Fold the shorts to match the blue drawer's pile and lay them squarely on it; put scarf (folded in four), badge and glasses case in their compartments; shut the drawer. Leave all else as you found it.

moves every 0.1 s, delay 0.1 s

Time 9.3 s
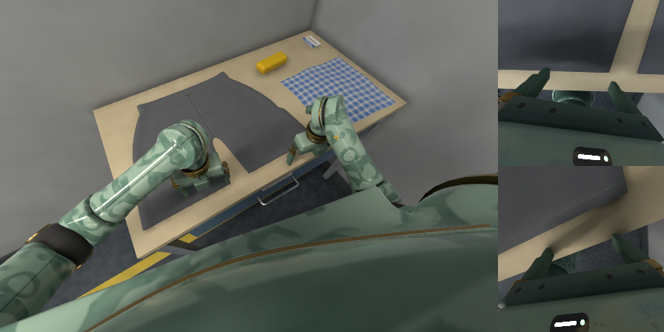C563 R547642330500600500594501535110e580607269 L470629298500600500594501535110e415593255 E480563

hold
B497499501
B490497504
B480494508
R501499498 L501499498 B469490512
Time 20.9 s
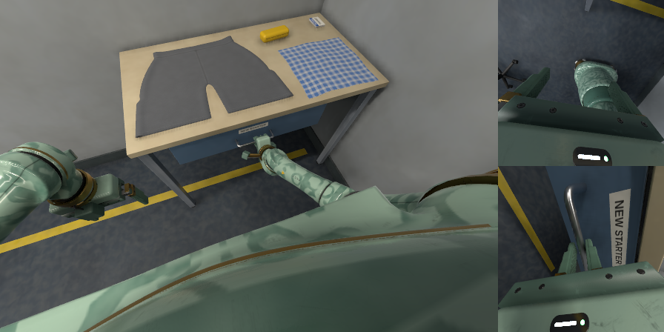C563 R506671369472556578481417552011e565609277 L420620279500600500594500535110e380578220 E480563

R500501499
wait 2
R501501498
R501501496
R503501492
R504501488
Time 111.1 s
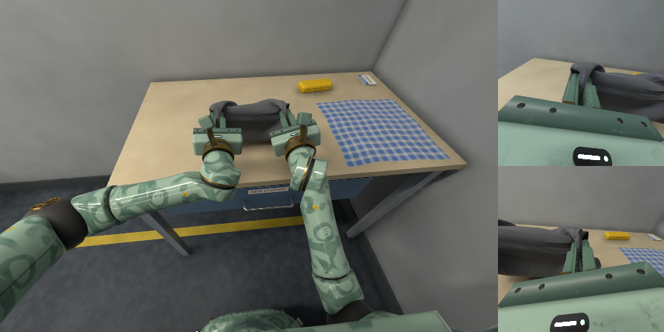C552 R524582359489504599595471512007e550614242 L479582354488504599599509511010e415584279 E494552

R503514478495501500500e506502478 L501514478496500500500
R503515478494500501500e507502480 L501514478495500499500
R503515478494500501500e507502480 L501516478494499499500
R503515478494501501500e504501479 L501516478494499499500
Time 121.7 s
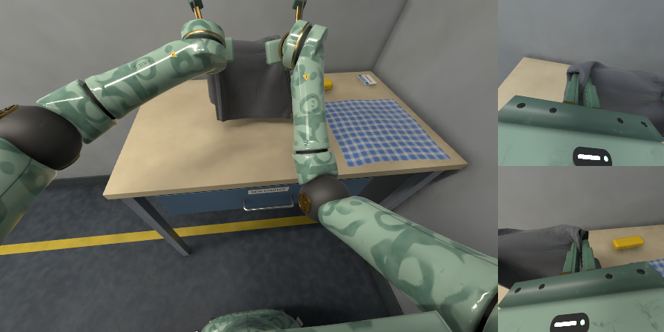C552 R519557400490535593598486516007e536583292 L474557395490535593599505509010e425548297 E494552

R502519488501501499500e502517486 L501519488
R502518486 L501518485
R502516483 L501515483
R502513480500500500500 L501513481
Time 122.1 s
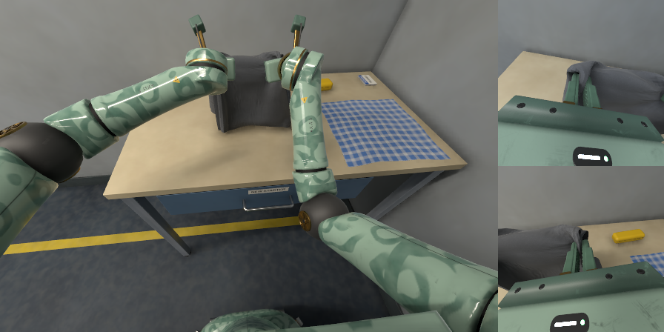C552 R520566394491534594598486515007e536590286 L475566389490534593600504509010e422554295 E494552

R503511479499500500500 L502511479499499500500e492509496
R503510479 L502510478e492508496
R503509478499500500500 L501509478
R502509477498500499500 L502509478498500500500
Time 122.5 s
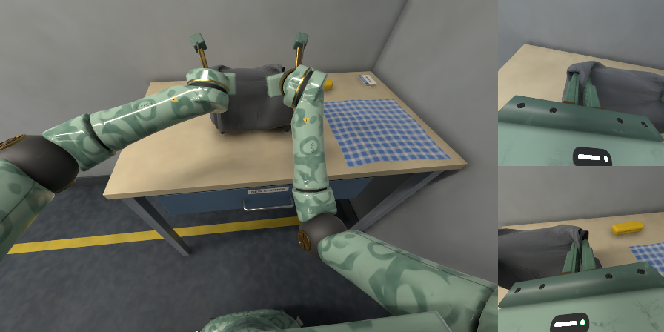C552 R521570385490535593598486516007e536597279 L476570380490535593600504509010e418558293 E494552

R502509477498500499500 L502509478497500500500
R502509477497500499500e503510486 L502509477496499500500
R503509477495500499500e504509488 L502509477496499500500
R503509477495500499500e503508488 L502509477495500500500
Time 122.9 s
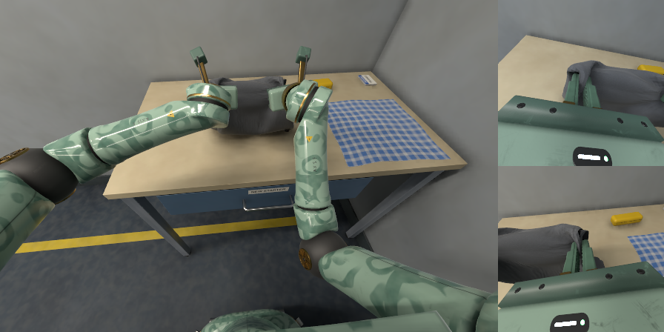C552 R522574376490540591598486516007e537601273 L477574371490540591600504509010e417563291 E494552

R502510477495500500500e501507488 L501510477495500500500
R503511477494501500500e502507489 L501511478495499500500
R503511478493501499500e510507492 L502511478494499499500
R503512478493501499500e516507495 L503512478493500499500
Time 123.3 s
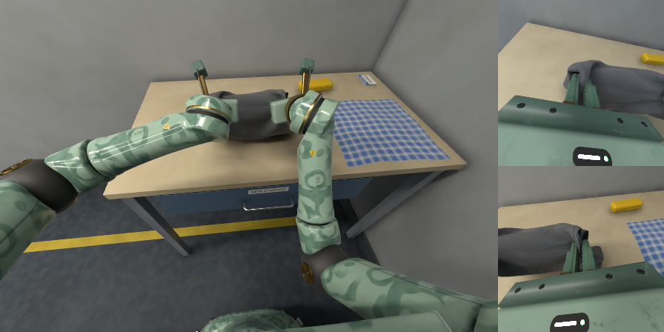C552 R523579367491547588598487517007e539604268 L478579361491548587600504508010e416567289 E494552

R502513478492501500500e513507494 L502513478492499499500
R502515478491501501500 L502514479492499499500
R502514478491501500500 L502514479492499499500
R502514478491501500500 L502514478492500499500e500508497
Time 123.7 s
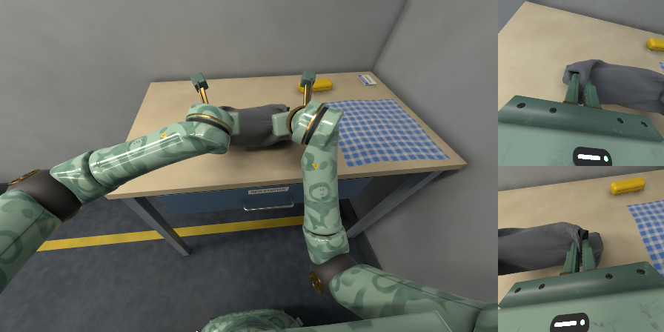C552 R524585357492557582598490517007e542607265 L479585352491557581600503509010e416571287 E494552

R503514478492501501500 L502514478492500499500e500507497
R503515479492501501500 L502515479492499499500e501508496
R502516479491501501500 L502515479492499499500
R502516479491502501500 L502516479491499499500
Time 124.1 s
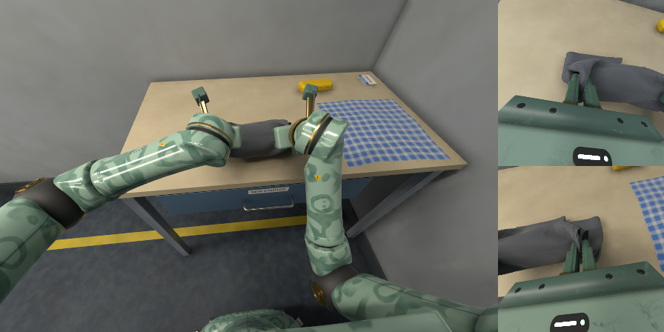C552 R525592349492566574598493517007e543609261 L479592343492567574600502509010e416575285 E494552

R502517480491503501500e503504491 L501517480491499499500
R502517480491503501500e504504492 L502518481491499499500
R502518480491503501500e503504491 L502517481491499499500
R502517481491502501500e502503491 L502517480491499499500
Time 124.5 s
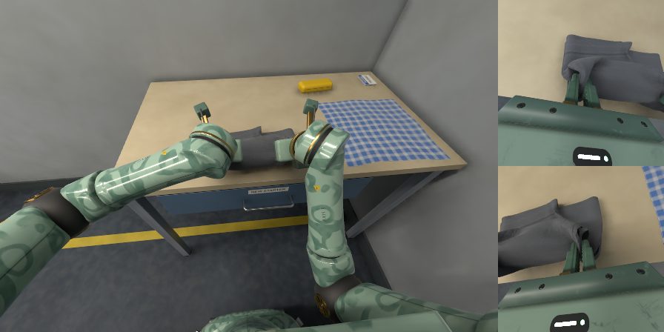C552 R526599340494575566599497513007e544611256 L480599335493576565600502510010e417579283 E494552

R502516481491502501500e502503491 L501516481492499498500
R502513484493502501500e502502492 L501514484493499498500
R501510488494502501500e501502494 L501510488495499499500
R500506493e501501497 L501505493497500500500
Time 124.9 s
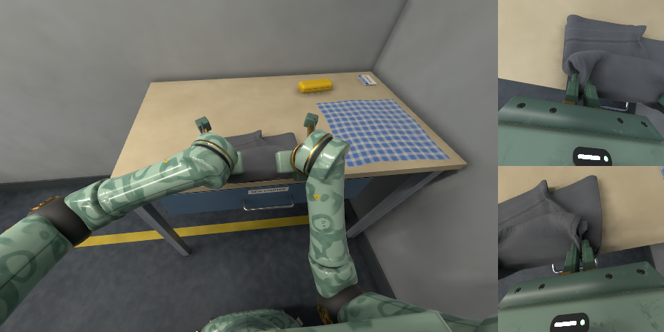C552 R527605334494582557599500511007e545612253 L481605329494582557599500511010e417582281 E494552

hold
hold
hold
hold
R504501500500500500513 L497502499500500500510
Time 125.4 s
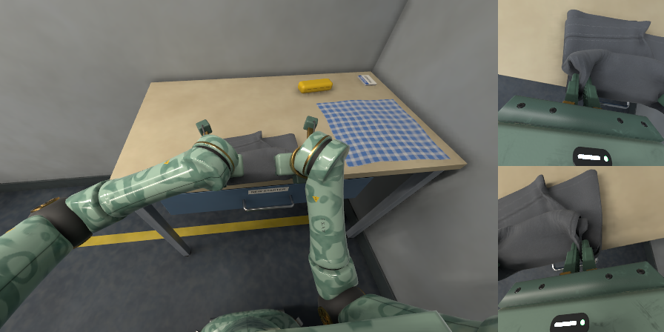C552 R527606333494582557599500510007e545612253 L481606328494583556599500510010e417582281 E494552

R507503500500500500528 L494503499500500500525
R508503500 L492503499
R508502501500500500515 L492502499500500500515
R508501501 L491501498
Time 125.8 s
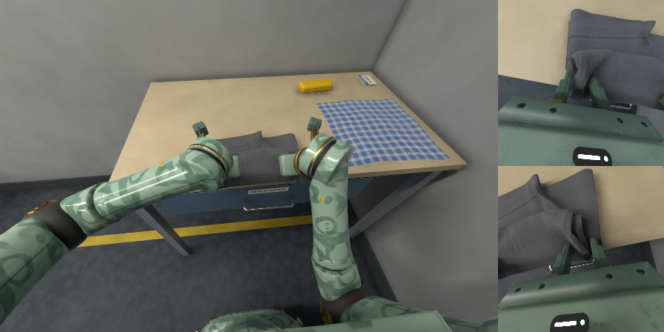C552 R530607334494582556599500511050e546612252 L478607328494583556599500510050e414582279 E494552

R509500500500500500515 L491500498500500500515
R509500500 L492500499
R509500500500500500515 L492500499500500500515
R509499501 L491500499
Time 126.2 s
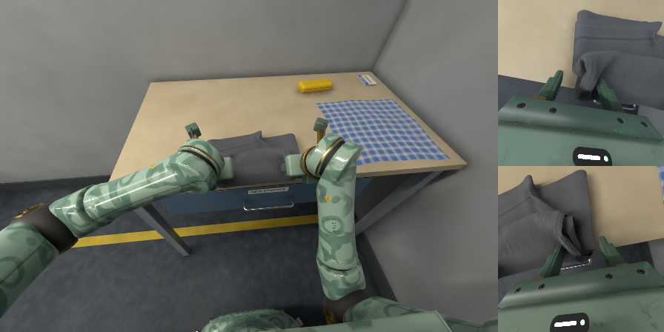C552 R533608334494582556599500511080e548613252 L474607327494583556599500510080e411582278 E494552

R509498500 L491499498
R506494498e509501504 L494494496
R505490496 L496489494
R506486495 L495485494
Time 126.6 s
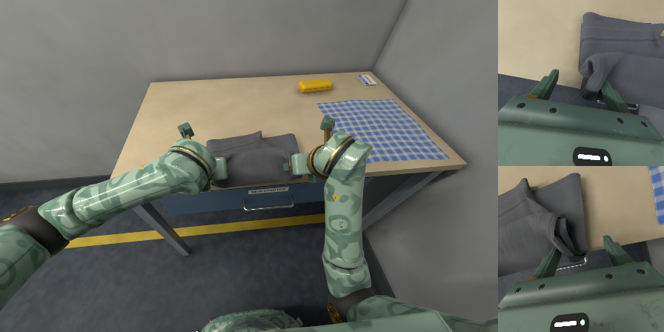C552 R536605333494582556599500511080e551613253 L472605326494583556599500510080e408581277 E494552

R509483495 L493484494
R513480497 L489481495
R517479501 L484479497
R521479507e537489527 L477479502
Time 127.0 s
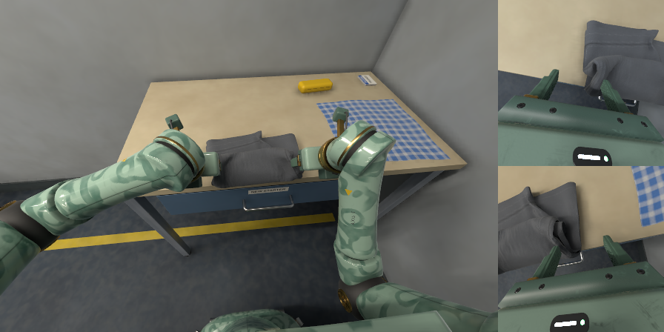C552 R542598332494582557599500511080e560611261 L467597324494583556599500510080e404577278 E494552

R525480512e547485528 L472480506
R531483514e544484522 L468483508
R532487514e532487514 L467487508
R529491514e517492509 L468491508
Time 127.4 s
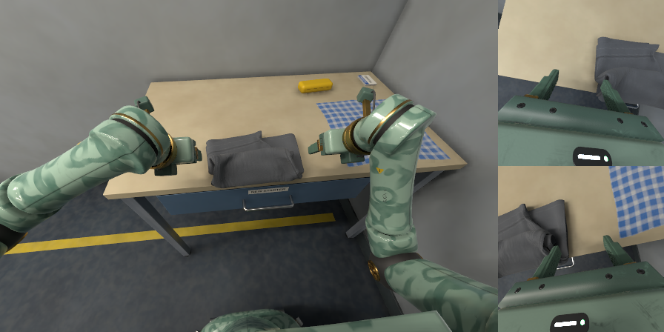C552 R554591338494582556599500511080e577605271 L454590327494583556599500510080e394572273 E494552

R523494513e505496506 L474495507
R513498508e500498502 L485498505
Re499500500 L495498502
L500499500501500500500
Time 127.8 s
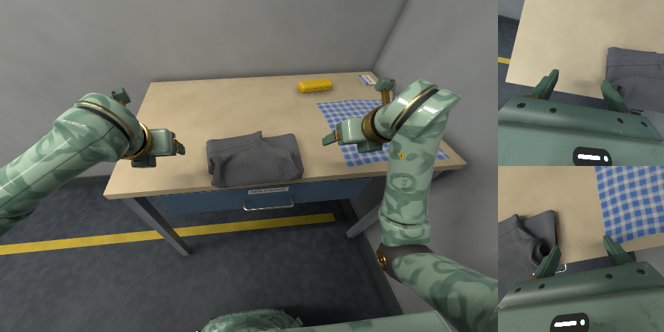C552 R560590342494582556599500511080e578603272 L447589329494583556599500510080e390571270 E494552

hold
R500499500
L500499499
B503499500
B507497500
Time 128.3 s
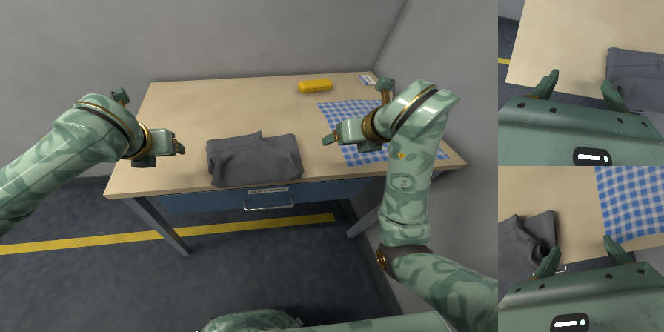C552 R560589342494582556599500511080e578603273 L447589329494582556599500510080e390572270 E494552

B512495500
B516493500
B519491500
B522490500
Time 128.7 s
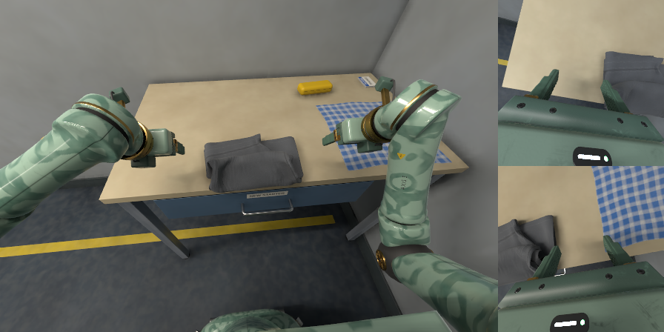C552 R560589342494582556599500511080e579603273 L447589329494582556599500510080e390572271 E494552

B523490500
B523490500
B522490500
B520491500
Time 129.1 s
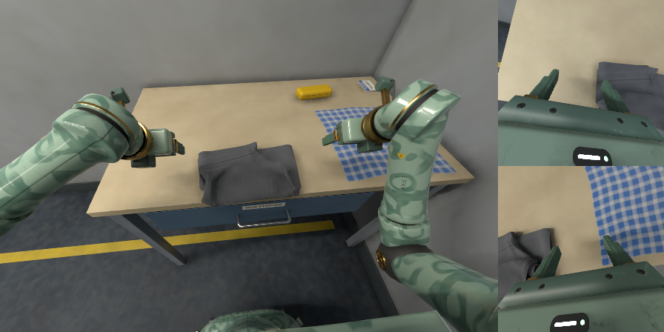C552 R560589342494582556599500511080e579603273 L447589329494582556599500510080e390572271 E494552

B517493499
B513494499
B509496500
hold
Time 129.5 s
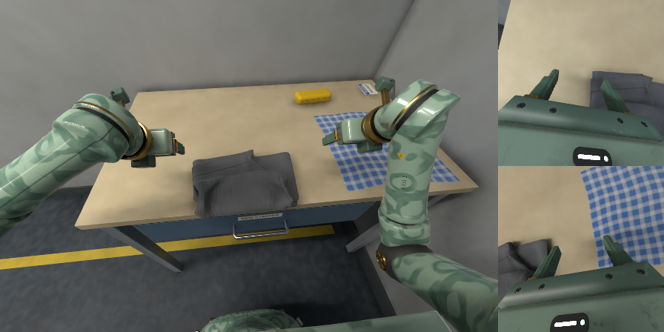C552 R560589342494582556599500511080e578603272 L447589329494583556599500510080e390572270 E494552

hold
hold
hold
hold
